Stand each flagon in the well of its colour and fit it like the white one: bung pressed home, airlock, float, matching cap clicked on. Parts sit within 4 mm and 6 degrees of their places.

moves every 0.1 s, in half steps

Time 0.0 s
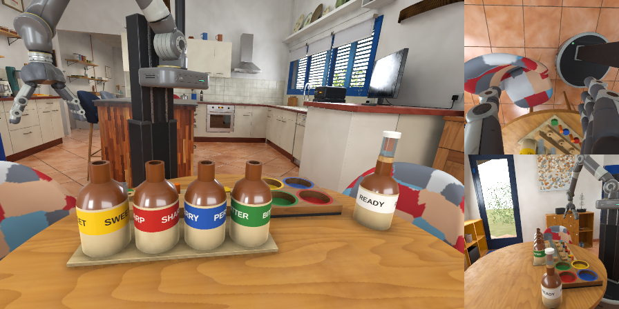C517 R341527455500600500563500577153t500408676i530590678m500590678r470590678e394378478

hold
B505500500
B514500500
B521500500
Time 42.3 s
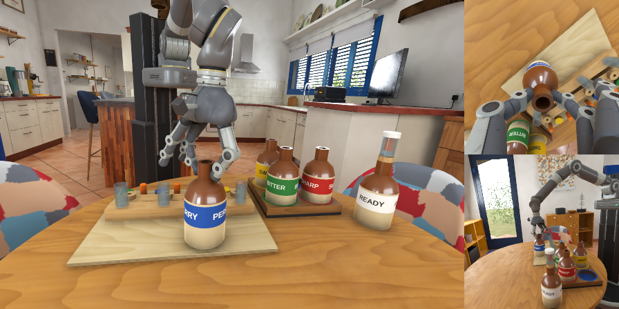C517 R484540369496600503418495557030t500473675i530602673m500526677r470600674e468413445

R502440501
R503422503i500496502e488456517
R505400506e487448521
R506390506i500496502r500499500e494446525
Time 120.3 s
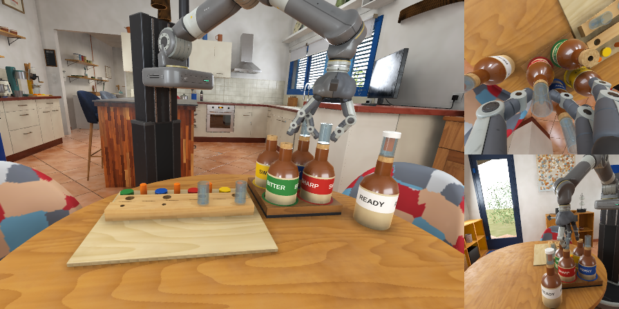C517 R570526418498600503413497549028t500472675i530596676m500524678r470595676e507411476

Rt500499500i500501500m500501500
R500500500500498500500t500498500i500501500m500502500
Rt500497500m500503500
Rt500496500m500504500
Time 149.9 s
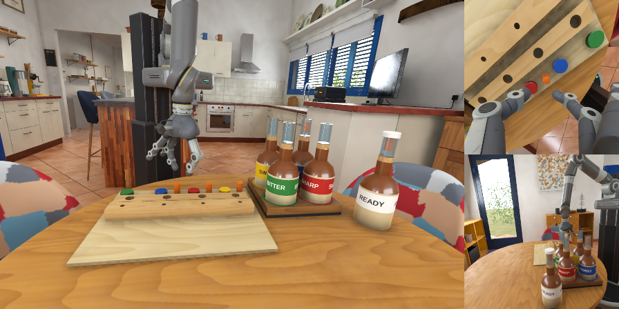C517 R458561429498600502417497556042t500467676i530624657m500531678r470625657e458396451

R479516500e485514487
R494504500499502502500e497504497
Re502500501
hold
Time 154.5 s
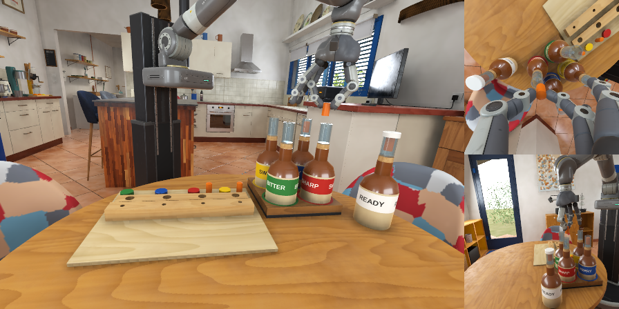C517 R569502420496600502418495557016t500478675i530594676m500517677r470594676e505401482

hold
hold
R500500500
hold
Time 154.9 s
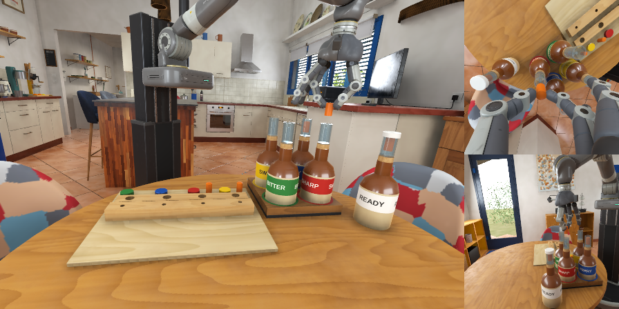C517 R570502418497600502418496557016t500478675i530594676m500518677r470594676e505401482

hold
hold
R500512500
R498526499
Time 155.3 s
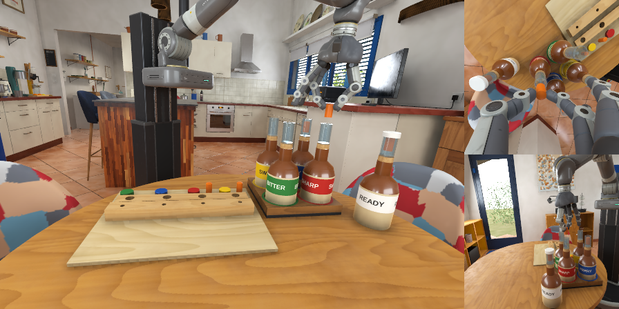C517 R570504418497600502418496557016t500478675i530594676m500518677r470594676e505402482

R498534499
R500534500
R500528500
R500520500
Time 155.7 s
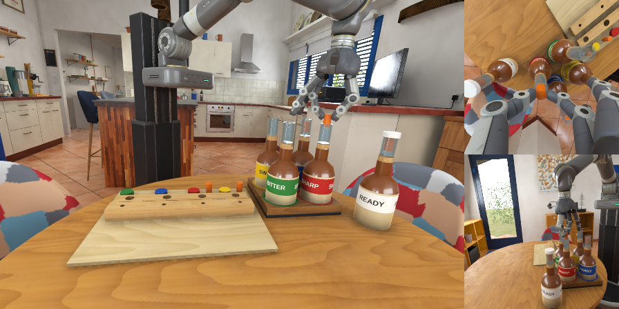C517 R570511418497600502418496557016t500478675i530594676m500518677r470594676e506404481

R498512501
hold
R499500502
hold
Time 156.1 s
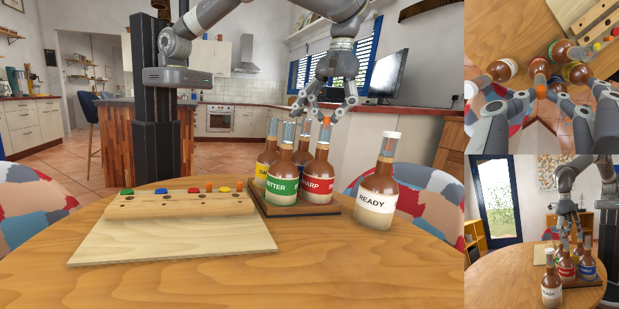C517 R570512418497600502418496557016t500478675i530594676m500518677r470594676e507405481

hold
hold
R500502500500498500500t500504499m500495499
R500502500500496500500t500499500m500499500
Rt500498500m500501500
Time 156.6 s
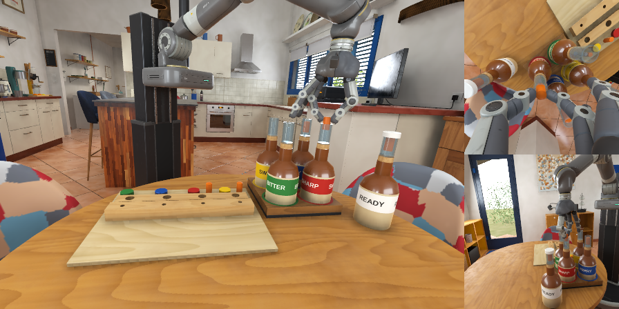C517 R570512418497600502417496556017t500478675i530594676m500518678r470594676e507405481

Rt500497500m500502500
Rt500496500m500504500
R498496499t500492500i500509496m500509500r500509496
R498474501t500492500i500519490m500511500r500519490
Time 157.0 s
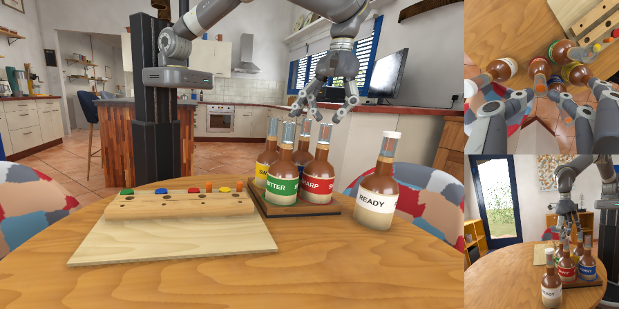C517 R570511418497600502417496555030t500472676i530599674m500525678r470599674e507405481

R491450501t500493500i500520489
R469432505i500517488r500516489
R441430509i500512491r500513490
R410446512i500505496r500511492e439418521
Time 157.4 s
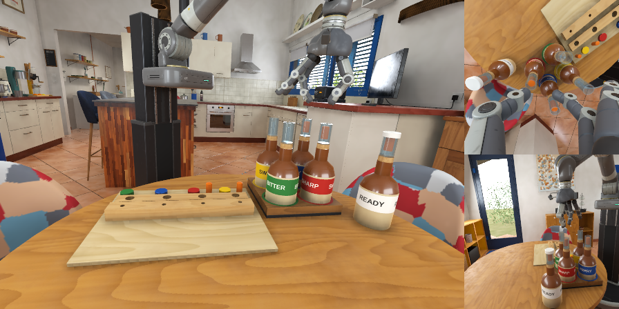C517 R560497420498600502417497555042t500466676i530618663m500531678r470619661e501393484

R390474516i500505496
R388510518i500505496r500503498
R395538516
R403560516i500503497
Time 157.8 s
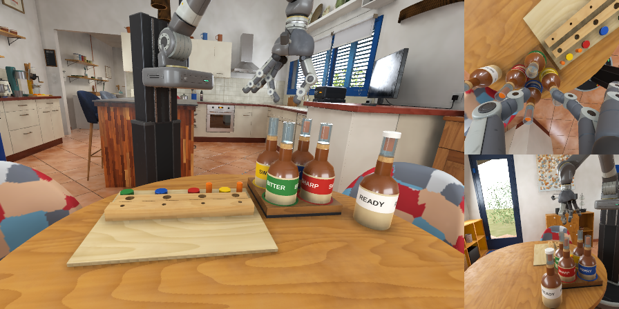C517 R539500423498600502417497555042t500466676i530622659m500531678r470624657e488379488

R408574514i500503497
R414582513r500501499
R421586513500502500500i500504496r500501499
R423590512
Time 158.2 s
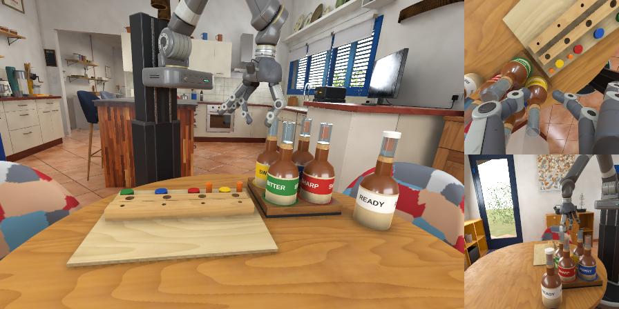C517 R517520427498600502417497556042t500466676i530622659m500531678r470623658e485379485

R426590511e494522458
R428590511e491528453
R425592512r500502498e493534450
R425592512e492538445
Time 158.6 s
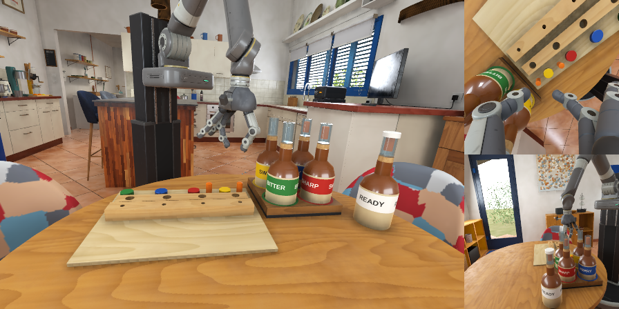C517 R501541429498600502417497556042t500466676i530622659m500531678r470623659e483385475

R428588511e487544441
R430586510500502500500e483548440
R436580512e478548443
R450560507e481540454
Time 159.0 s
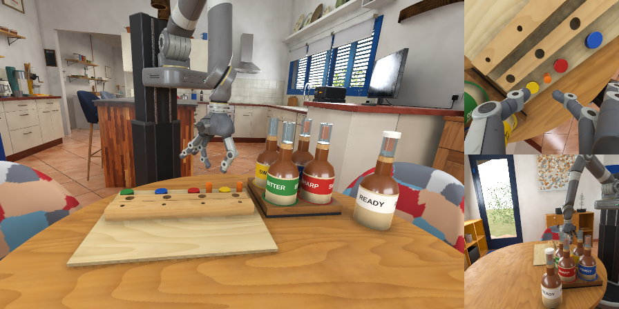C517 R486560432498600502418497557042t500466676i530622659m500531678r470623659e479396461

R465542506e485528468
R482520503e492514485
Re499504498
R500498500
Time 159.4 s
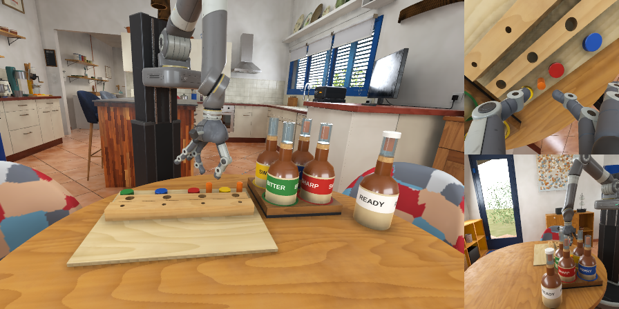C517 R482564432498600502418497557042t500466676i530622659m500531678r470623659e477400457

hold
R500500500
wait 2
R500522500t500504500i500503497m500495500r500502498
R500544500
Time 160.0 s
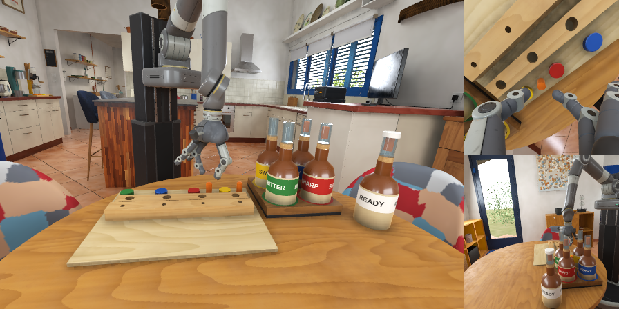C517 R482565432498600502418497557041t500467676i530622659m500530678r470623659e477401456

R500546500t500504500m500495500
R501534498t500504500i500503497m500495500
R500520500t500504500m500495500
R500510500t500504500m500495500
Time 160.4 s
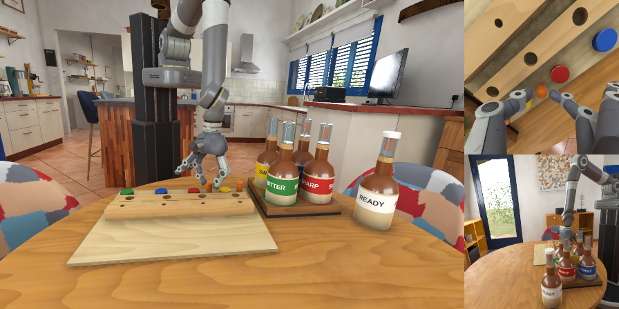C517 R482573432497600502418497557029t500472675i530621660m500524678r470622660e479408452

R500506500t500504500m500495500
Rt500504500m500495500
Rt500504500m500495500
Rt500504500m500495500
